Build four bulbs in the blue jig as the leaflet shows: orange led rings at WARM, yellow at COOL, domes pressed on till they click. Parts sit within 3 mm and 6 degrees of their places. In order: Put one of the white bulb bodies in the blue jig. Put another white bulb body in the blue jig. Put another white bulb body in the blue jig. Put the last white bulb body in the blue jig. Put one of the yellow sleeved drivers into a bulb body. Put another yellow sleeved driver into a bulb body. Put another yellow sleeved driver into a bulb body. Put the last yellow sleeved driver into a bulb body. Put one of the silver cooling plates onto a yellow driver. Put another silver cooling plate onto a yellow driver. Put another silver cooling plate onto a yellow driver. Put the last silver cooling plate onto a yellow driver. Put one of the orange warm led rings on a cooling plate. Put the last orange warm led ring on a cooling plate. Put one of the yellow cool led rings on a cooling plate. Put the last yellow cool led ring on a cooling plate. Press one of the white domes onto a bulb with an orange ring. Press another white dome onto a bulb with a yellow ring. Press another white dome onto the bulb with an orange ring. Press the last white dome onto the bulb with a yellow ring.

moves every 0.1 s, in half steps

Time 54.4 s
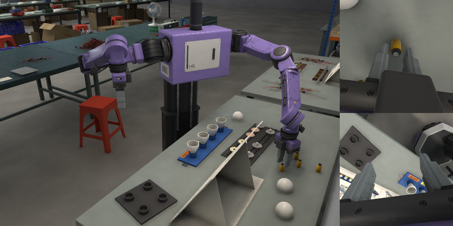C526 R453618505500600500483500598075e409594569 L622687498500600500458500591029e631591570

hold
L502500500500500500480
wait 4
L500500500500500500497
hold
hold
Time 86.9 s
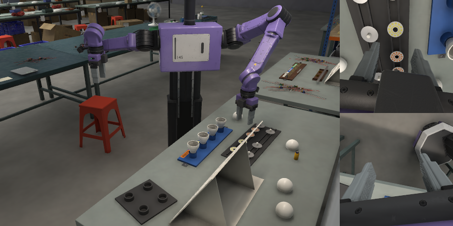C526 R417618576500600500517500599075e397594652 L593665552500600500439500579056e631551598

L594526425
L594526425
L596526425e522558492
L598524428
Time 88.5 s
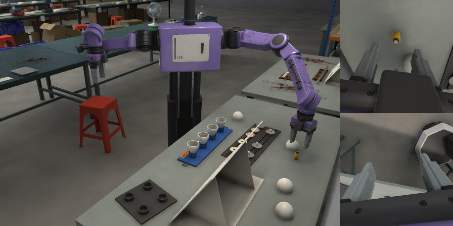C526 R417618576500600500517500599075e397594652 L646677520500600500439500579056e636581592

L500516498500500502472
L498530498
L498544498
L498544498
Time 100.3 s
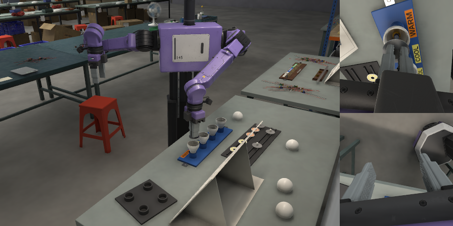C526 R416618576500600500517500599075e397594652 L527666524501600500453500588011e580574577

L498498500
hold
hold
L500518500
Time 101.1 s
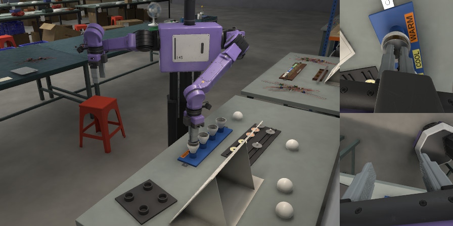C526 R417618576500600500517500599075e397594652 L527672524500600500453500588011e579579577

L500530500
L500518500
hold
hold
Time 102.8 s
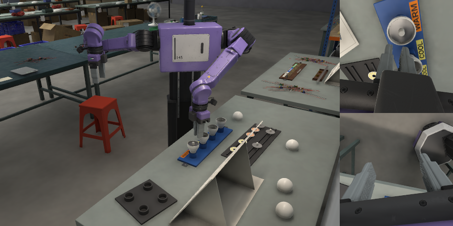C526 R416618576500600500517500599075e397594652 L533668525500600499453500588015e588571577

L616504533502502498540e593462514
L619514536502502498540e591474516
L621520536502500498534e590482520
L619524536
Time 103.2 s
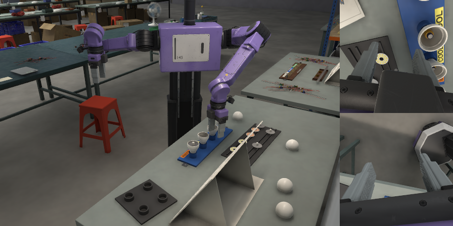C526 R417618576500600500517500599075e397594652 L553668531500600500454500589060e605565580

L619526536500500500500
L619528538
L619528538e581500534
L619528536e578504538
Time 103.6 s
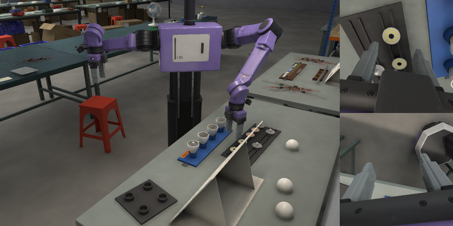C526 R417618576500600500517500599075e397594652 L578674538499600500454500589060e620563586

L618526531e574508539
L615526527500498498500e568512540
L606526523
L584522517
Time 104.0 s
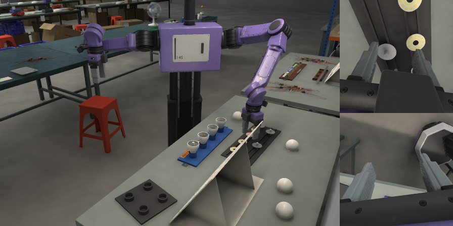C526 R417618576500600500517500599075e397594652 L599678543500600500453500588060e633565593

L559516510
L532508504
hold
hold
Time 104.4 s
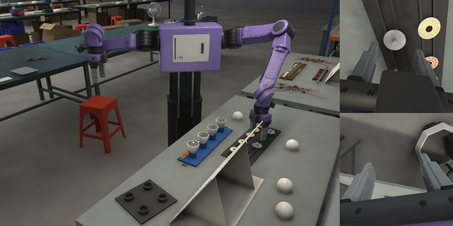C526 R417618576500600500517500599075e397594652 L607681544500600500453500588060e637566595

hold
hold
L502516498500500500463
L503532494
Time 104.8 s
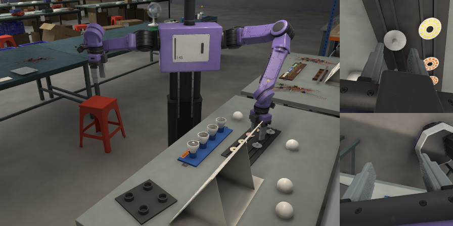C526 R417618576500600500517500599075e397594652 L607682544500600500453500588028e637566595

L503548496
L503550496
L502542500
L500530500
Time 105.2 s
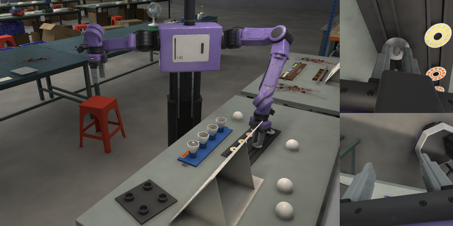C526 R417618576500600500517500599075e397594652 L607690544500600500453500588023e635572592

L500516500
hold
hold
hold
L500500502500500500485
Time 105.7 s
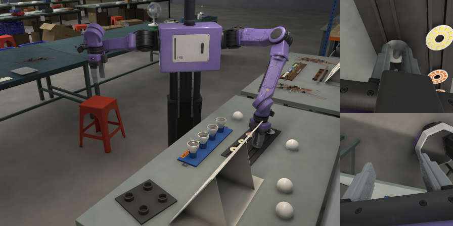C526 R417618576500600500517500599075e397594652 L607692544500600500453500588023e634573591

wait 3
L500500500500500500497
L500500500500500500504
hold
hold
L500480500e511496508
L496460499e513480515
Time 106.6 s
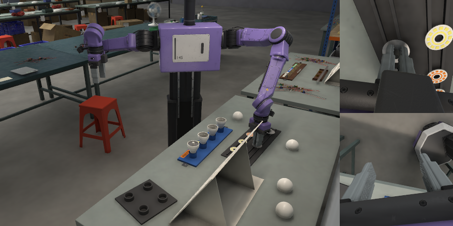C526 R417618576500600500517500599075e397594652 L607692544500600500453500588011e634573592

L480440498
L455434499
L423436497502498500500
L397446496
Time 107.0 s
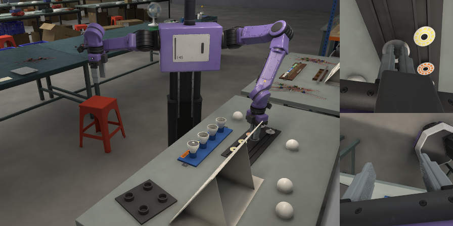C526 R417618576500600500517500599075e397594652 L600680543500600500453500588011e633565593

L381458495e439472468
L373468495e431480466
L372476497e427488465
L372478499500500502500e423488468
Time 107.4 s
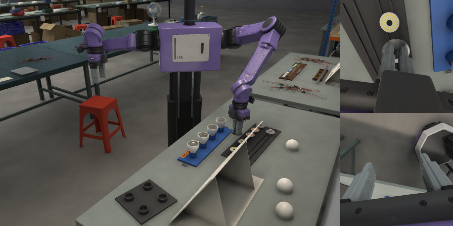C526 R417618576500600500517500599075e397594652 L578673543501600500452500588011e621561587

L371474501e420488472
L373470502e419492476
L378470500e420494480
L385476502e423496485
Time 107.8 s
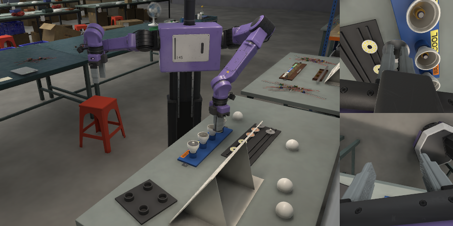C526 R416618576500600500517500599075e397594652 L555668543500600500452500588011e606559582

L408484502e437502488
L435490501
L465494501
hold
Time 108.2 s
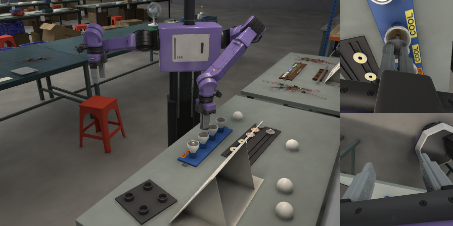C526 R416618576500600500517500599075e397594652 L542666543500600500452500588011e596559581

hold
hold
hold
L498518500
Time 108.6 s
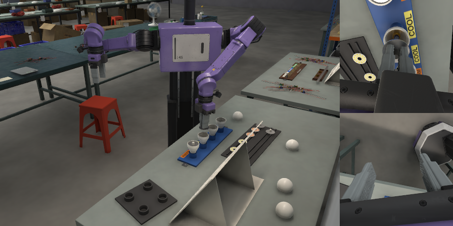C526 R417618576500600500517500599075e397594652 L541666544500600500452500588011e596559581

L498536500
L498550500
L500550500498500500500
L500542500
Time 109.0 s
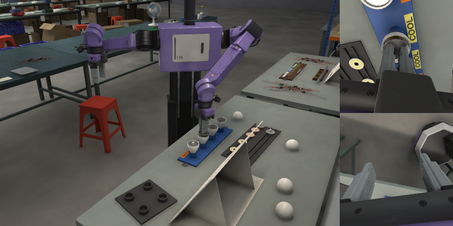C526 R417618576500600500517500599075e397594652 L541673544500600500452500588011e594564579

L500532500
hold
L502508500
hold
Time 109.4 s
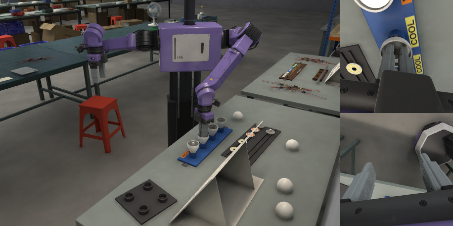C526 R417618576500600500517500599075e397594652 L541678543500600500452500588011e592566578

hold
hold
L500500500500500500510
L500500500500500500504
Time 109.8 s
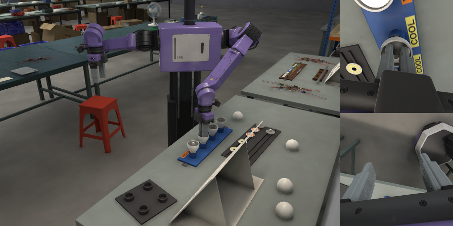C526 R417618576500600500517500599075e397594652 L541678544500600500452500588021e593566578

hold
hold
hold
hold
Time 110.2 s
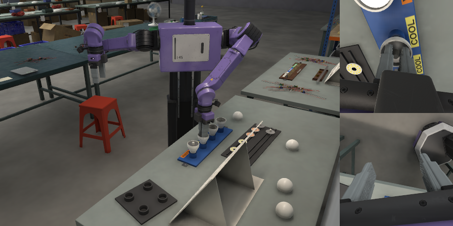C526 R417618576500600500517500599075e397594652 L541678544500600500452500588015e593566578

L500490500
L500474500e509486504
L507456504e519474508
L518446512e528462514
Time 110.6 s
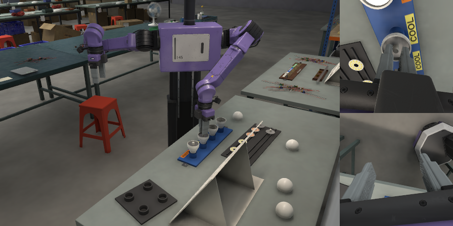C526 R416618576500600500517500599075e397594652 L541673544500600500452500588015e594564579

L540450524e543454521
L566462539e558452526
L592480553e571452532
L606498562e579462536
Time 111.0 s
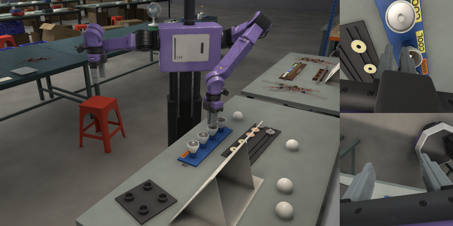C526 R416618576500600500517500599075e397594652 L551666549500600499452501588015e604555583

L613510567502500498540e578472538
L613518569502500498540e578480540
L613522567502500498537e575484541
L613524567e575490543
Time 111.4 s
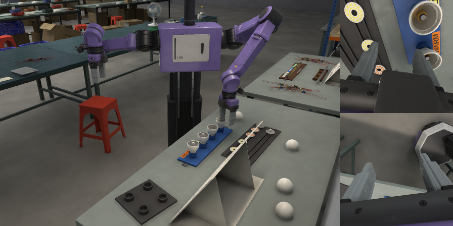C526 R417618576500600500517500599075e397594652 L574669563500600500452500588060e618550591

L613522567e574490549
L613520569e575492555
L612518571500502498500e573494563
L612518571
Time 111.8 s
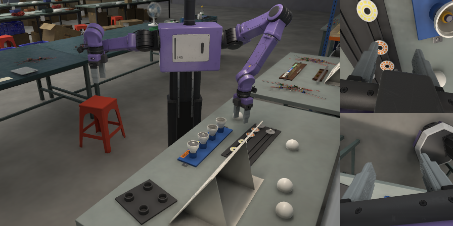C526 R417618576500600500517500599075e397594652 L594673575500600500452500588060e632549600

L610520571
L610524571e565504576
L607526570e559508575
L605528569502502498500
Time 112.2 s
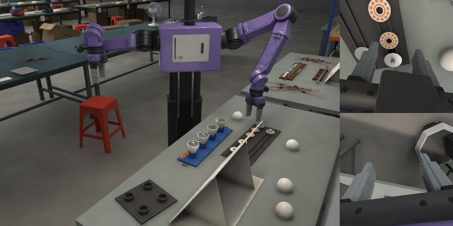C526 R417618576500600500517500599075e397594652 L614677587500600500453500588060e645550614

L590524559
L569520544
L544512527
L522506512
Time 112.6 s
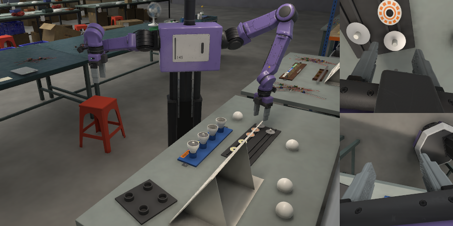C526 R417618576500600500517500599075e397594652 L625680594500600500454500589060e649550622

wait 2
L502500500
hold
L502508498500500500463
L501522496e515526499
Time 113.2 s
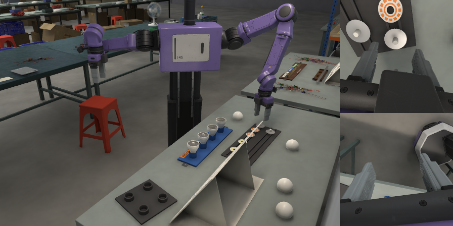C526 R417618576500600500517500599075e397594652 L626681595500600500454500589049e649550622

L501538496
L500550498
L502548500498500500500
L502538500
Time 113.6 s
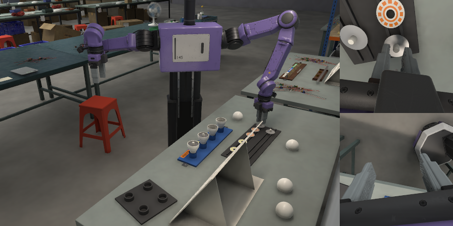C526 R417618576500600500517500599075e397594652 L626689594500600501454500589023e653559620

L500522500
hold
hold
hold
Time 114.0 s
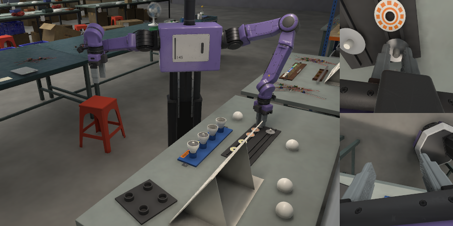C526 R417618576500600500517500599075e397594652 L626691594500600500453500589023e654562620

L500500500500500500485
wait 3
L500500500500500500497
hold
hold
L500482500
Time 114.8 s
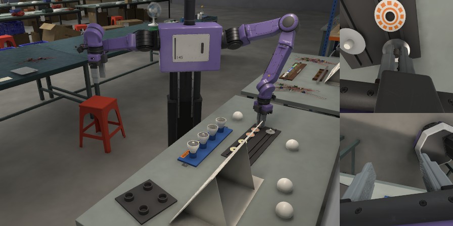C526 R417618576500600500517500599075e397594652 L626691594500600500453500588011e654562620

L496464497
L482446490e481450504
L459440480e476452495
L432444464
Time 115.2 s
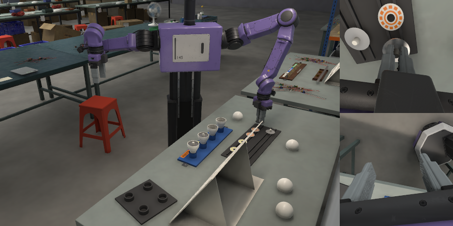C526 R417618576500600500517500599075e397594652 L623683592500600499453501588011e651554621

L410452450
L395464443
L387472441
L385476443e441498427
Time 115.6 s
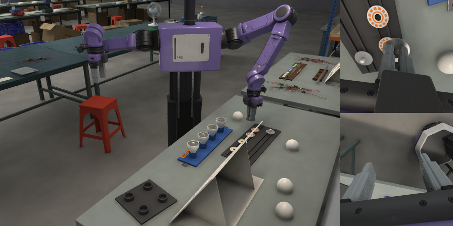C526 R417618576500600500517500599075e397594652 L608676584501600500453501589011e642550609

L383476444
L382474446499500504500
L381470450
L381470454e426496451
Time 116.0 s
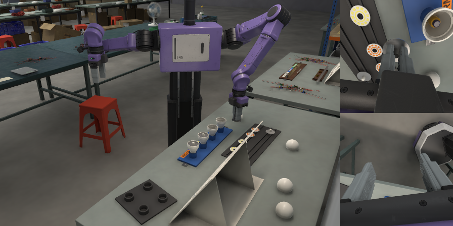C526 R417618576500600500517500599075e397594652 L584671574501600500453500589011e628549597

L380472456e425500455
L382478458e425506457
L390482460e427512459
L412488469
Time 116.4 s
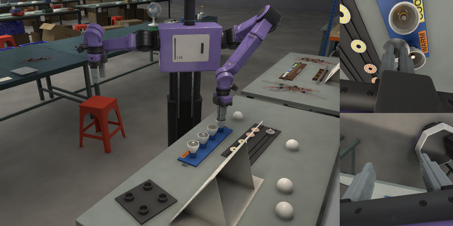C526 R417618576500600500517500599075e397594652 L566667567501600500454500589011e614549589

L438494475
L468496486
hold
hold
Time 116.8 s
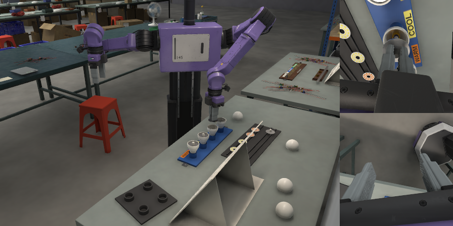C526 R416618576500600500517500599075e397594652 L555666563500600500454500589011e609551587

L500500500
hold
L500504500
L500518500
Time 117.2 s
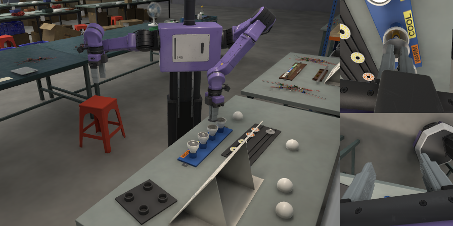C526 R417618576500600500517500599075e397594652 L555666563500600500454500589011e608551587

L502534498
L500546498
L500548498
L500542500
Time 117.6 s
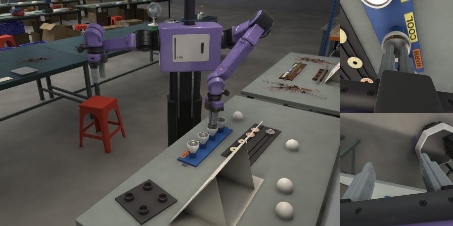C526 R417618576500600500517500599075e397594652 L555673563500600500454500589011e606555584

L500532500
L502518502
hold
hold
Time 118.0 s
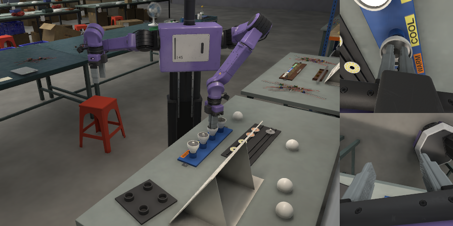C526 R417618576500600500517500599075e397594652 L555678563500600500453500589011e604557583

L500500500
hold
L500500500500502500510
L500500500500502500504
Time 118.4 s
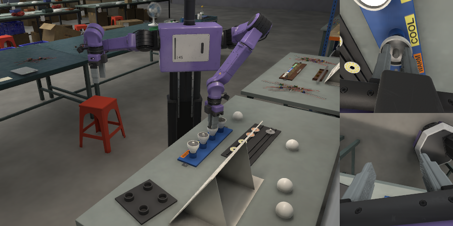C526 R417618576500600500517500599075e397594652 L555678563500600500454500589021e604557583

L500498500e508506500
L500484500
L502468498
L512454502
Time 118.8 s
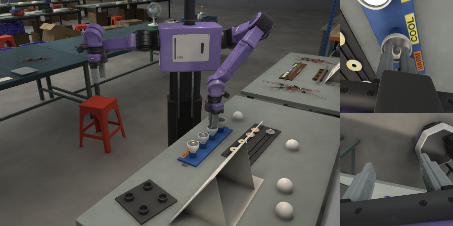C526 R417618576500600500517500599075e397594652 L555674563500600500454500589015e606556583

L526450505
L551458508
L579472513500498500500e570476538
L602490518e583484545
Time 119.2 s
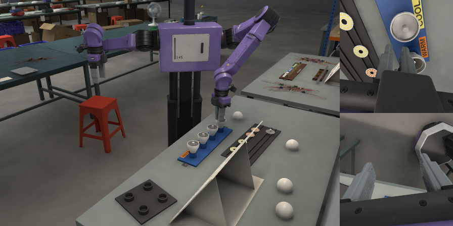C526 R416618576500600500517500599075e397594652 L563667564500600500454500589015e614550589

L614504520500498500540e586496548
L620516522500500498540e584506549
L620522522500500498531
L620526522
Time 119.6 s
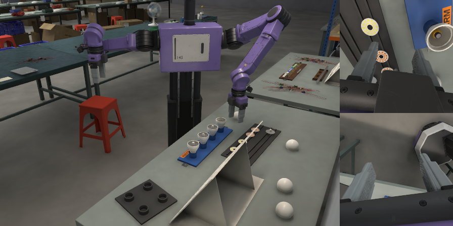C526 R417618576500600500517500599075e397594652 L587670568500600499454500589060e630550598

L620526522e576520558
L620526520e575522564
L622524520e570524569
L622526522e561526571
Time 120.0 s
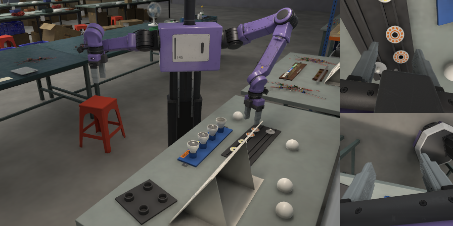C526 R417618576500600500517500599075e397594652 L609674572499600499454500589060e644554609

L620526522e554526570
L614528522e546530564
L606526519e539526561
L585522515e528524544
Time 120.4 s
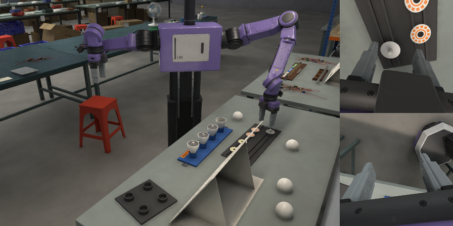C526 R417618576500600500517500599075e397594652 L628679576499600499454500589060e654559622

L559516510
L534508505
L514504503
hold
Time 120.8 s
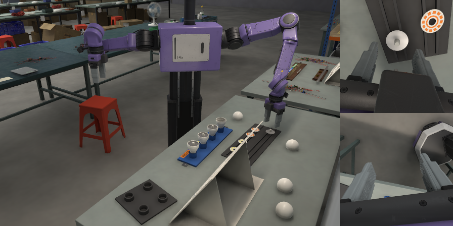C526 R417618576500600500517500599075e397594652 L634681576500600499454500589060e656561626

hold
hold
L502516500502500500463
L502532502
